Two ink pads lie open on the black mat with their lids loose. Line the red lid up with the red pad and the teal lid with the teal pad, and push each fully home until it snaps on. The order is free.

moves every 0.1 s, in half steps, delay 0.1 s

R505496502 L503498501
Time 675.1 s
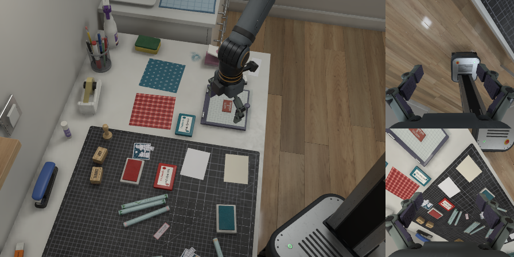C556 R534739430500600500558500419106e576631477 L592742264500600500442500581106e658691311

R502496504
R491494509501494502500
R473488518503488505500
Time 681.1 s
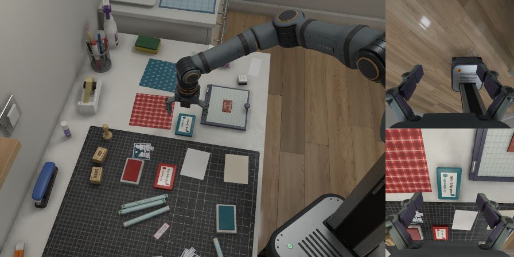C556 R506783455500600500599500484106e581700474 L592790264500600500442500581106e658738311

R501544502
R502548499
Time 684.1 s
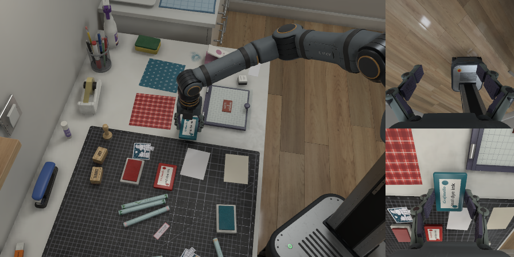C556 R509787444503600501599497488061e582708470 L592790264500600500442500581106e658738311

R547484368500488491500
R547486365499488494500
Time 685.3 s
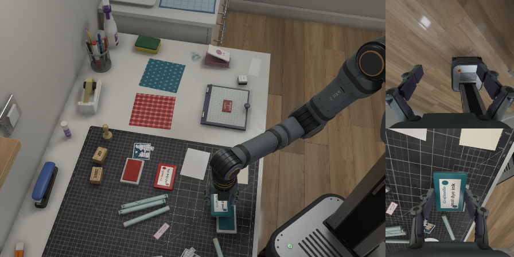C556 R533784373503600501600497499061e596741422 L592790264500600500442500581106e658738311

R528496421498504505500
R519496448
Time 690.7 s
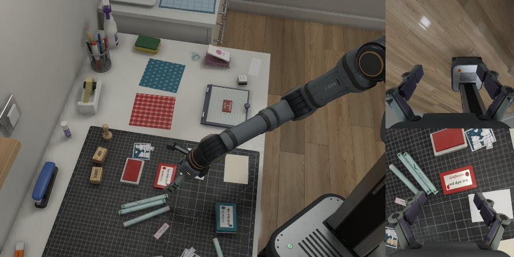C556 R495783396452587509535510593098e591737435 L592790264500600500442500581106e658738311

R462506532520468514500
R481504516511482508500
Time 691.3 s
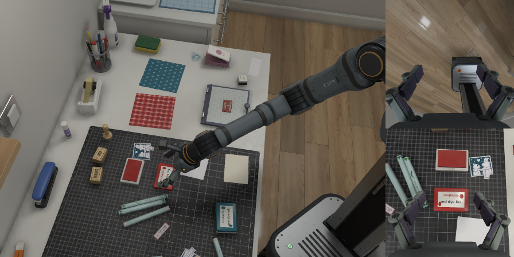C556 R488785401444582509516500599098e590736439 L592790264500600500442500581106e658738311

hold
hold
R504498498
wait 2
R502496499
hold
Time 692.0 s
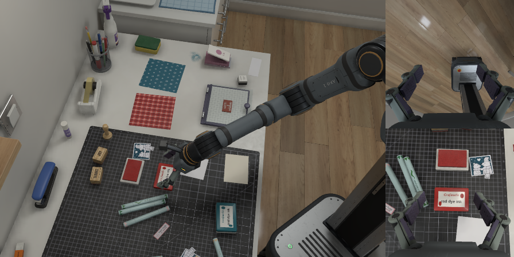C556 R488785401444582509516501599098e590736438 L592790264500600500442500581106e658738311

hold
R504504503
R502514504
R501528506
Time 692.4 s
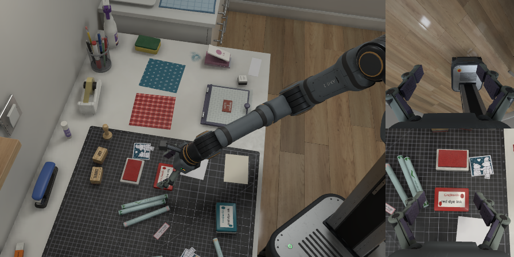C556 R488785401444582508516501599098e590736438 L592790264500600500442500581106e658738311

R501536506
R503538505501502502500
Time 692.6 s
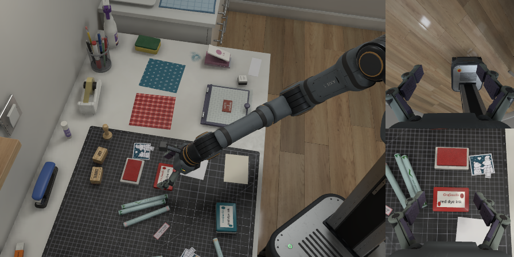C556 R488787401444582509516501599098e590736438 L592790264500600500442500581106e658738311

R502536504
R503528501
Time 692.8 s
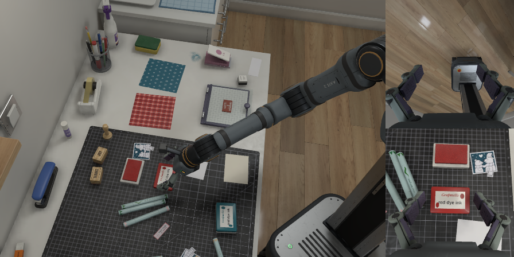C556 R488791402443582509516500599098e591737437 L592790264500600500442500581106e658738311

R503516501
hold
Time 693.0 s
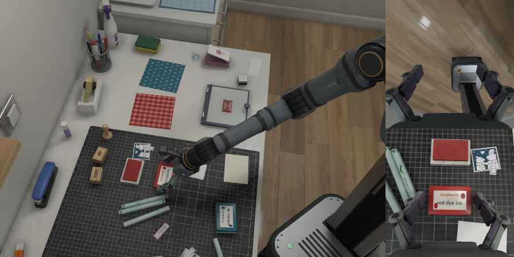C556 R488794402443582509517500599098e591737436 L592790264500600500442500581106e658738311

R503500501
hold
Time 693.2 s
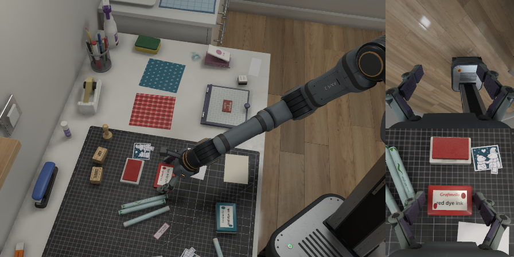C556 R488795402443582509517500599098e591737435 L592790264500600500442500581106e658738311

R503498501500500500460
R502496499500500500460
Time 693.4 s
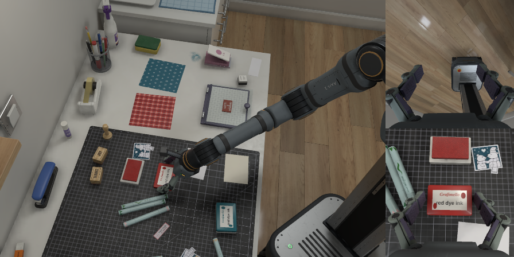C556 R488795402443582509517500599098e591737435 L592790264500600500442500581106e658738311

R502496499500500500460
R502496499500500500460
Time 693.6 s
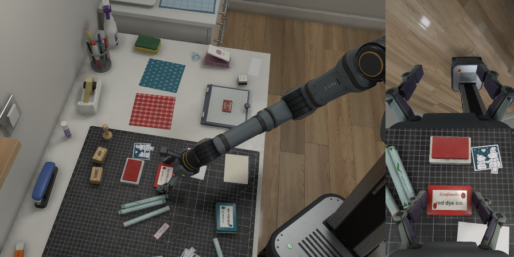C556 R488795402443582509517500599091e591737435 L592790264500600500442500581106e658738311

R503498501500500500490
R503498501500500500490
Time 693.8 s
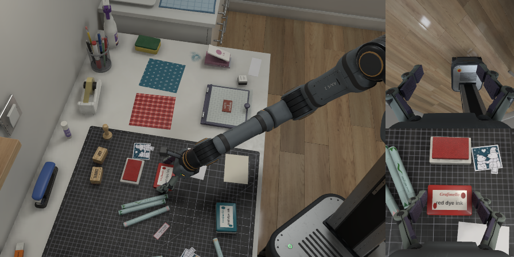C556 R488795402443582509517500599091e591737435 L592790264500600500442500581106e658738311

R503498501500500500490
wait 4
R502488499
R498478501
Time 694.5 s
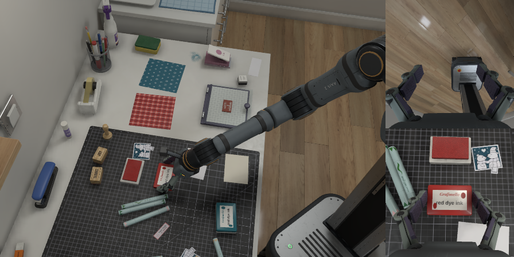C556 R488795402443582509517500599091e591737435 L592790264500600500442500581106e658738311

R484462503
R463452507
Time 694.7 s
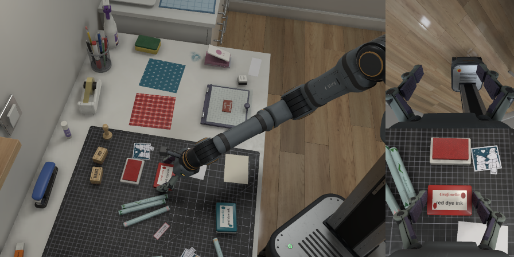C556 R488794402443582509517500599091e591737436 L592790264500600500442500581106e658738311

R438450510
R423456511501500502500
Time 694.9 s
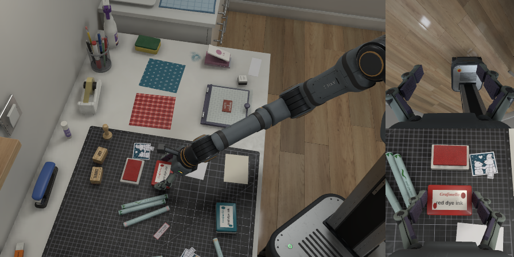C556 R485790403443582509517500599091e589736436 L592790264500600500442500581106e658738311

R427466511
R444476509
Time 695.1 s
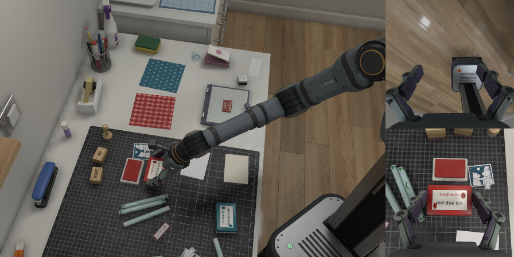C556 R478786404444582509517500599091e583733434 L592790264500600500442500581106e658738311

R470486506
R490492503
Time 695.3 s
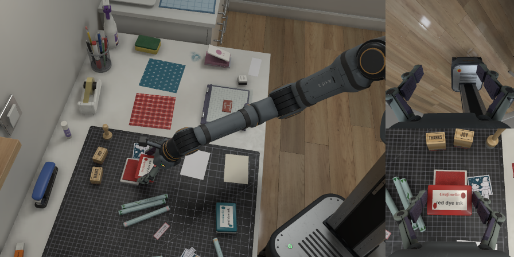C556 R472784405443582510517500599091e579731431 L592790264500600500442500581106e658738311

hold
hold
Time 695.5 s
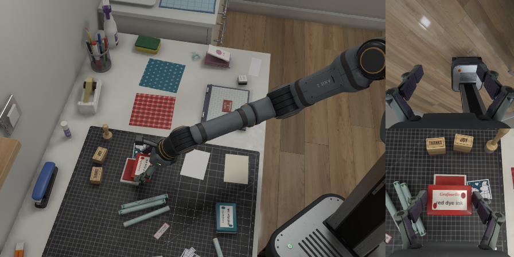C556 R470784405443582510517500599091e578730431 L592790264500600500442500581106e658738311

hold
R496500500
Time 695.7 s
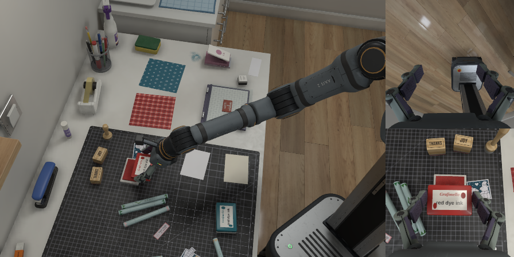C556 R470784405443581510517500599091e578730431 L592790264500600500442500581106e658738311

R486504503
R471510505500502500500
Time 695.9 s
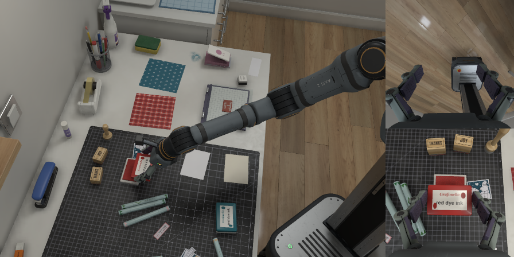C556 R470784405443582510517500599091e578730430 L592790264500600500442500581106e658738311

R461516508
R460520509
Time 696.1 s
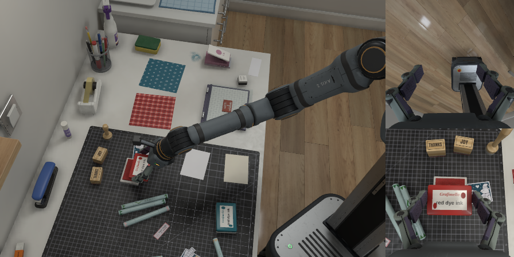C556 R468785405443582510517500599091e576729428 L592790264500600500442500581106e658738311

R466522508
R479522503
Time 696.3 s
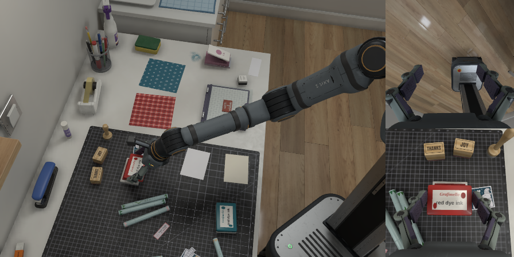C556 R463788406443582510517500598091e571725423 L592790264500600500442500581106e658738311

R492522502
R500520500
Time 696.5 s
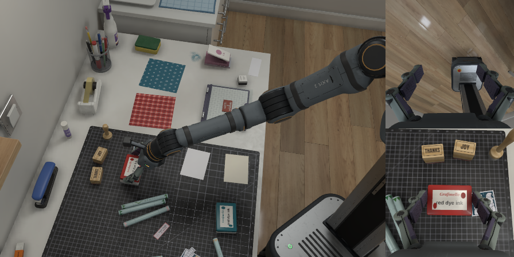C556 R461790407443582510517500598091e569724421 L592790264500600500442500581106e658738311

R504518500
R504514500
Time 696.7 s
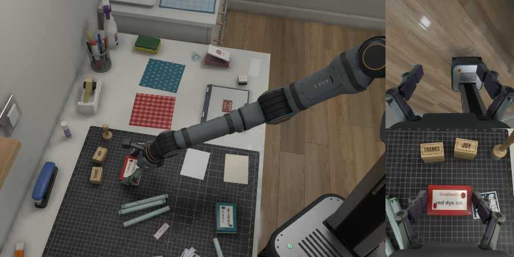C556 R460792407443582510517500598091e569723421 L592790264500600500442500581106e658738311

R504516500
R504518500
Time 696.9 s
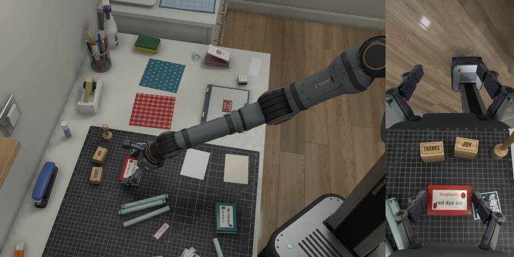C556 R460792407442581510517500598091e569723420 L592790264500600500442500581106e658738311

R504518500
hold
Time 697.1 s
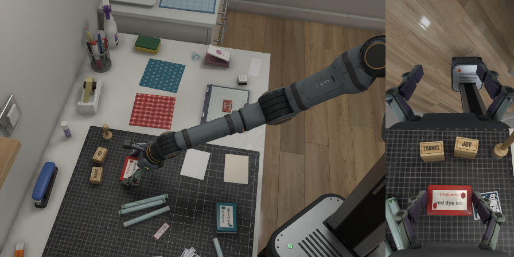C556 R460792407442581510517500598091e568723419 L593790264500600500442500581106e658738311

hold
R504508500
R504502500499500498510
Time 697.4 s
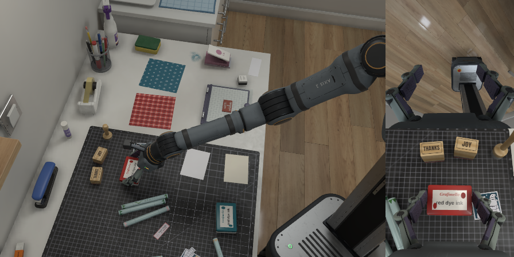C556 R460792407442581510517500598091e568723419 L592790264500600500442500581106e658738311

R504500500499500498509
hold
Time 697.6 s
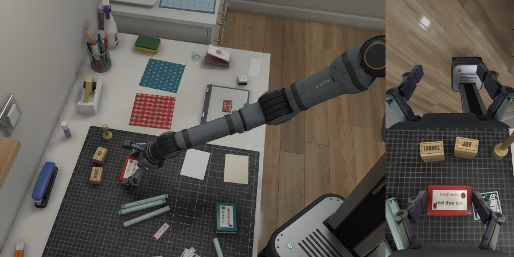C556 R460792407442581510517500598091e569723420 L592790264500600500442500581106e658738311

R503492501
R505490502
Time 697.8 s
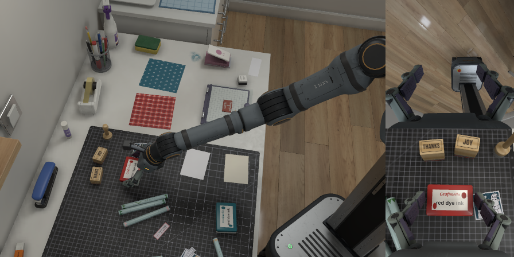C556 R460793406443581510517500598100e569723420 L592790264500600500442500581106e658738311

R505488502
R503482501
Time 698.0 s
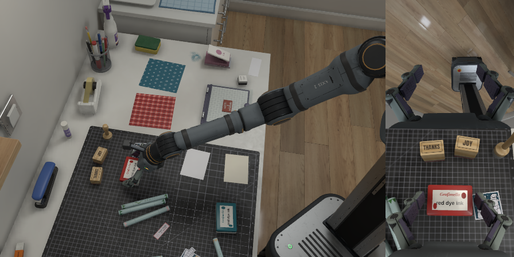C556 R460793406443581510517500598100e569724420 L592790264500600500442500581106e658738311

R503468501
R503452501
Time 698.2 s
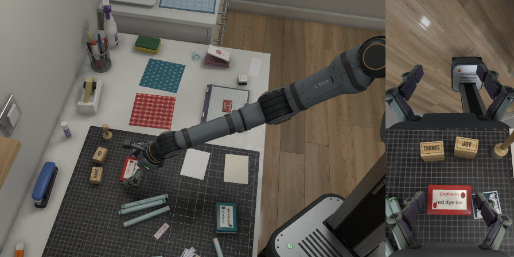C556 R460792407443581510517500598100e569724421 L592790264500600500442500581106e658738311

R504434500
R504422500
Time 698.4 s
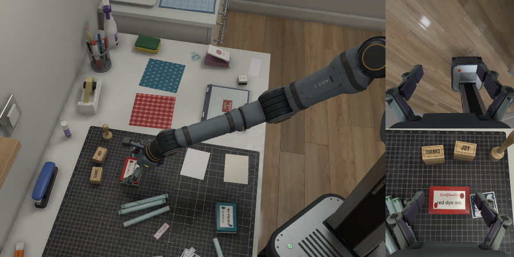C556 R460787407443581510517500598100e570725424 L592790264500600500442500581106e658738311

R503420501
R503426501
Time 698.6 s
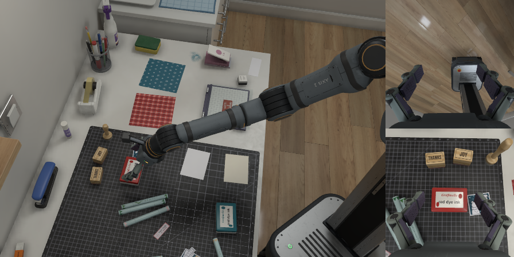C556 R461782407443581510517500598100e571725425 L592790264500600500442500581106e658738311

R502444499
R502460499
